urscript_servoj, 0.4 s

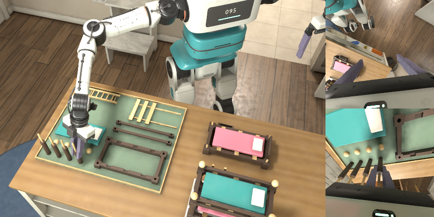R joints 59 88 -75 69 81 -59 41, 396 -738 80, 20 -28 -94, 82 57 0, 18. L joints -21 132 38 111 129 -85 41, 380 280 333, 0 0 -100, 0 100 0, 128. Torso joints 367. Base. Camera 1118 -606 1235, -57 19 -80, 31 95 0
servoj([1.0245, 1.5366, -1.3039, 1.2114, 1.4187, -1.0250, 0.7159]) # right
rq_move(218) # right
servoj([-0.3733, 2.2985, 0.6662, 1.9373, 2.2549, -1.4824, 0.7132]) # left
rq_move(0) # left
set_torso([0.367])
set_base([0.000, 0.000, 0.0000])

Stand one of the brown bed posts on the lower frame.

servoj([1.0521, 1.5565, -1.2715, 1.2376, 1.4050, -1.0840, 0.7137]) # right
rq_move(239) # right
servoj([-0.3718, 2.2965, 0.6654, 1.9384, 2.2541, -1.4828, 0.7130]) # left
